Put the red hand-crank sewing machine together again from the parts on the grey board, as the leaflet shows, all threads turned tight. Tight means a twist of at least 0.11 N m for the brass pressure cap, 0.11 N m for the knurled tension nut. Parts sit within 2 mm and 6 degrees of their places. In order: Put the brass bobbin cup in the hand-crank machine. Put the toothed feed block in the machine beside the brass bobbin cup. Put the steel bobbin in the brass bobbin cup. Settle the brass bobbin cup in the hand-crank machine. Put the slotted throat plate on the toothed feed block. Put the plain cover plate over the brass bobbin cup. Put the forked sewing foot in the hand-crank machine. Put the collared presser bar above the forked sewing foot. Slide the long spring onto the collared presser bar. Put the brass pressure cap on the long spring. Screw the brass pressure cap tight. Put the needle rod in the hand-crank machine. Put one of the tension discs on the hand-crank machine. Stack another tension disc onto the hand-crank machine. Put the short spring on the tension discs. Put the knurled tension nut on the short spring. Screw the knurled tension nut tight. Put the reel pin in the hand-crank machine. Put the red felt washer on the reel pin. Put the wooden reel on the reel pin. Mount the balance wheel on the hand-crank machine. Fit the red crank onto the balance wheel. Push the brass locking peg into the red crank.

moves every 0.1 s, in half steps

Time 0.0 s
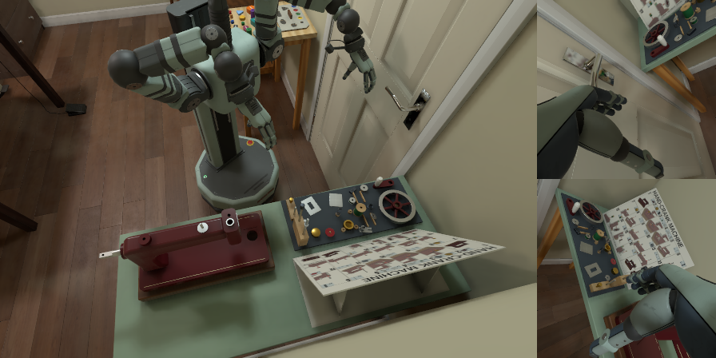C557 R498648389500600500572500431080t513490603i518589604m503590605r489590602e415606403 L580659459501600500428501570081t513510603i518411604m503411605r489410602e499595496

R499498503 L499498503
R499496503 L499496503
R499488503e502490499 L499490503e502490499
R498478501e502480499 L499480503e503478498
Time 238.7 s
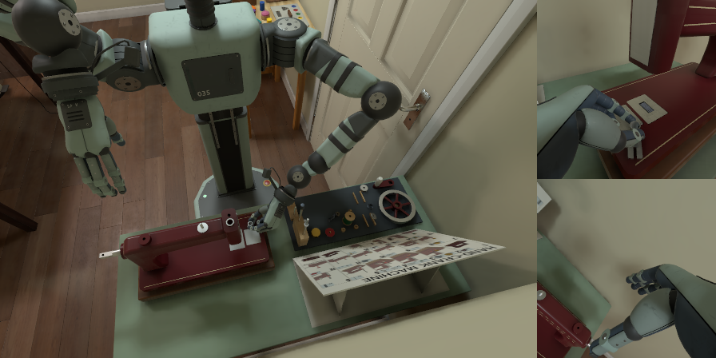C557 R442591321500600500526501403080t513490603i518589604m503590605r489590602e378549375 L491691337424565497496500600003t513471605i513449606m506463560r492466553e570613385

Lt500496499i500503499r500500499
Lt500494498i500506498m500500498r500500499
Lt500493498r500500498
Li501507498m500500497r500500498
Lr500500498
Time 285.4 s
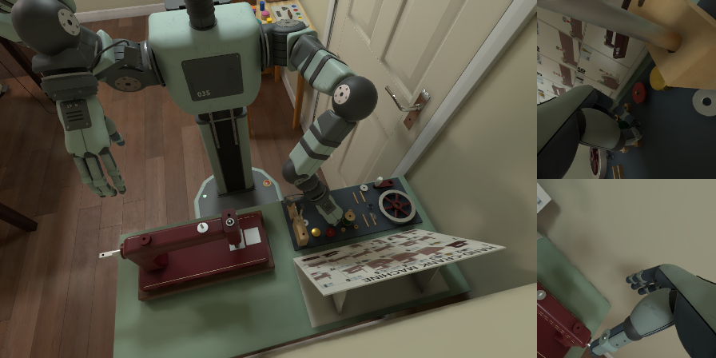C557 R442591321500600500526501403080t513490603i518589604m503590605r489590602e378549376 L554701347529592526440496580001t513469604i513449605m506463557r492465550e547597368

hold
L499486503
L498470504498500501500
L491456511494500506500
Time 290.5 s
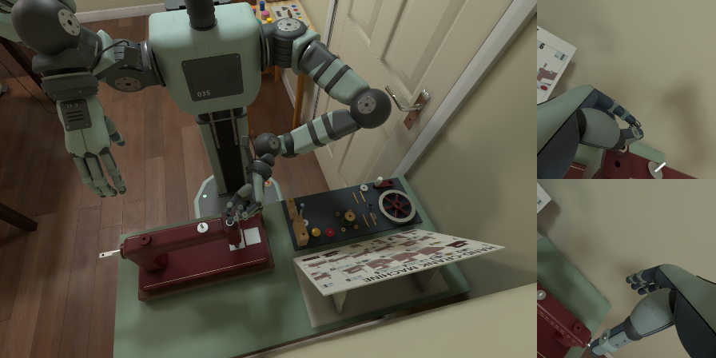C557 R442591321500600500526501403080t513490603i518589604m503590605r489590602e378549376 L481642322421517441440497580001t512469605i513449605m506463557r492465550e562612377

hold
L499500506
hold
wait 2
L498500504
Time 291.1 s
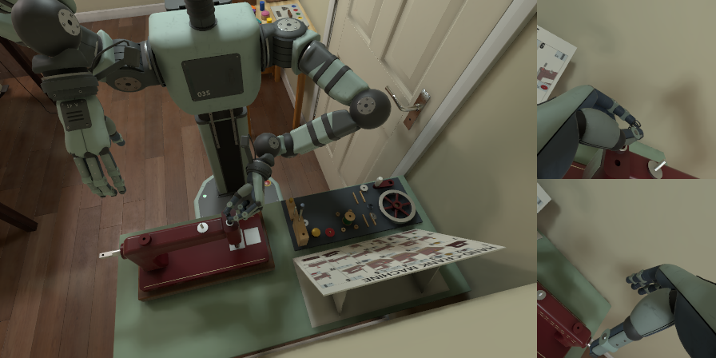C557 R442591321500600500526501403080t513490603i518589604m503590605r489590602e378549376 L481642322421517441440497580001t512469605i513449605m506463557r492465550e562612377

L498502504
L499502503499500498500
L499502503
L499504503
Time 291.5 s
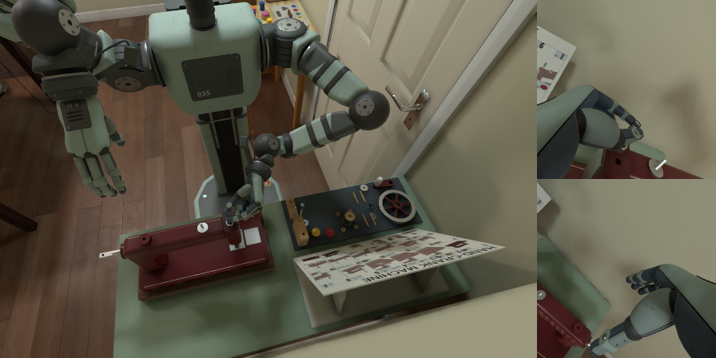C557 R442591321500600500526501403080t513490603i518589604m503590605r489590602e378549376 L481643322421517441440497580001t512469605i513449605m506463557r492465550e561613377

L501504504
L501504504
L499508503
L499510503
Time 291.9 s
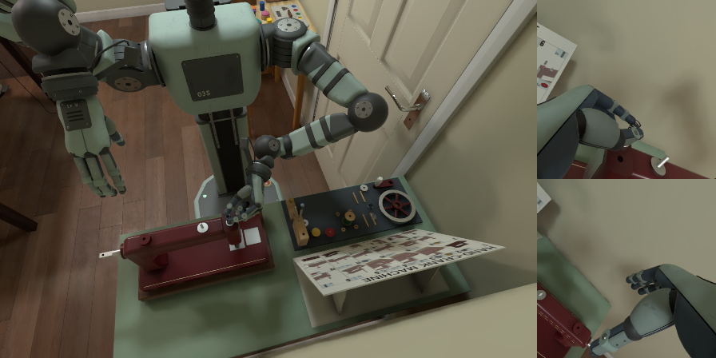C557 R442591321500600500526501403080t513490603i518589604m503590605r489590602e378549376 L481645322421517441440498580001t512469605i513449605m506463557r492465550e561614377

L499510503
L499510503
L501510504
L501510504
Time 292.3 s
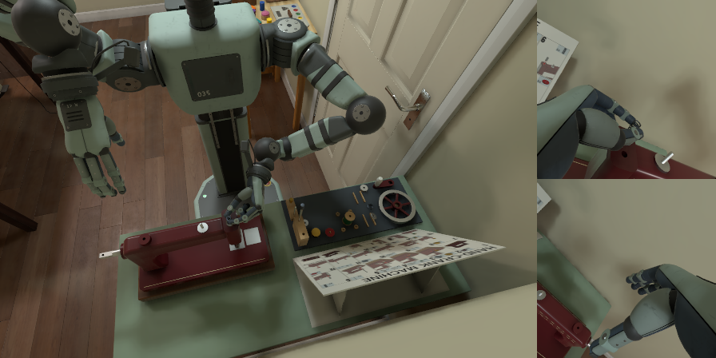C557 R442591321500600500526501403080t513490603i518589604m503590605r489590602e378549376 L481647322421517441440498580001t512469605i513449605m506463557r492465550e560616377

L499510503
L499508503
L499508503
L499508503
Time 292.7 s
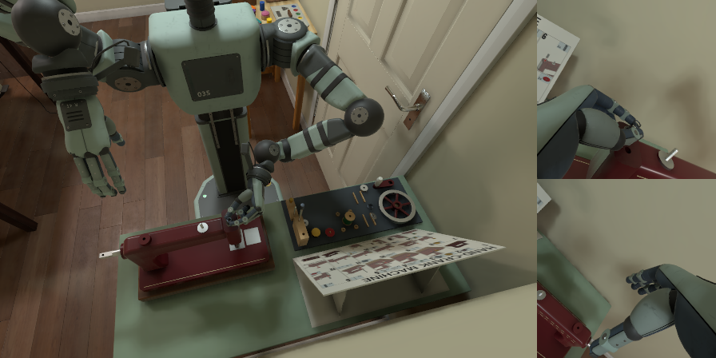C557 R442591321500600500526501403080t513490603i518589604m503590605r489590602e378549376 L481649322421517441440498580001t512469605i513449605m506463557r492465550e560618376

L501506504
hold
L499500503
hold
hold
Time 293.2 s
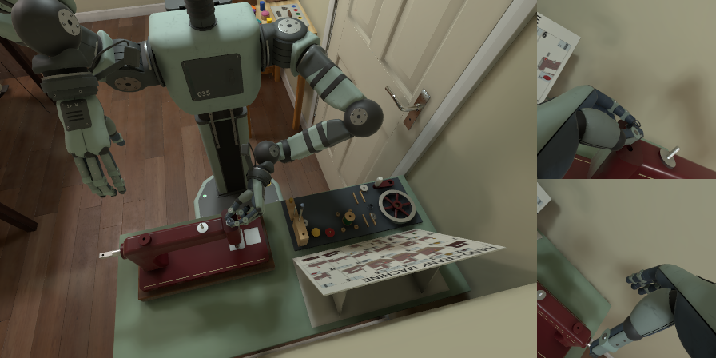C557 R442591321500600500526501403080t513490603i518589604m503590605r489590602e378549376 L481650322421517441440498580001t512469605i513449605m506463557r492465550e560619376

Lt501497499
Lt500499500i500501500
Lt500501500i500499500
hold
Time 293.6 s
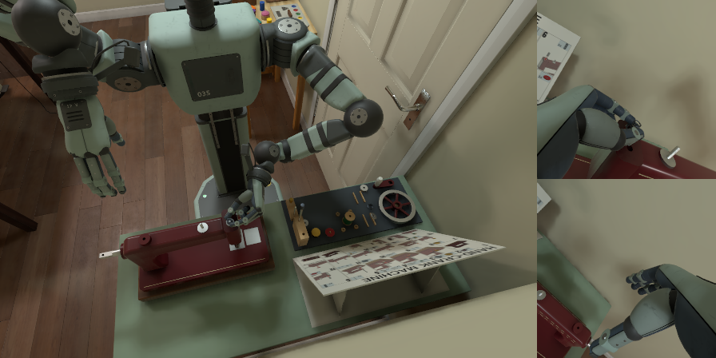C557 R442591321500600500526501403080t513490603i518589604m503590605r489590602e378549376 L481650322421517441440498580002t513470605i513448605m506463557r492465550e559619376

Lt500501500i500499500
Lt500501500i500499500
Lt500503500i500497500
Lt500507500i500495500m500500502r500500502
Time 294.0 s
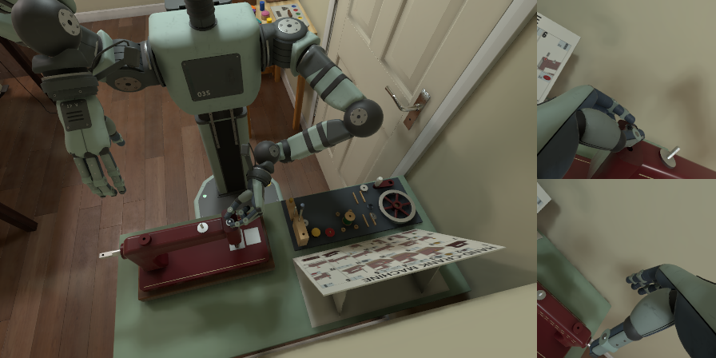C557 R442591321500600500526501403080t513490603i518589604m503590605r489590602e378549376 L481650322421517441440498580005t513472605i513446605m506463557r492465550e559619376

Lt500506500i500496500r500501503
Li500499500m499499503r500501504
L501498504m499500502
L501490504r500500502
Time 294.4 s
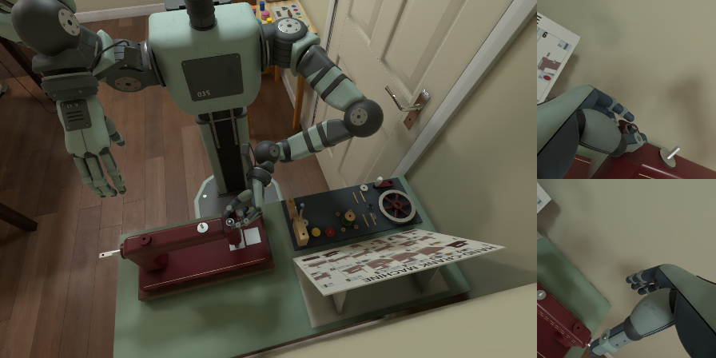C557 R442591321500600500526501403080t513490603i518589604m503590605r489590602e378549376 L481650322421517441440497580011t513477605i513444605m505463560r492466554e560619376

L499480503m500500502
L499472503
L499468503
L501480504m500500501
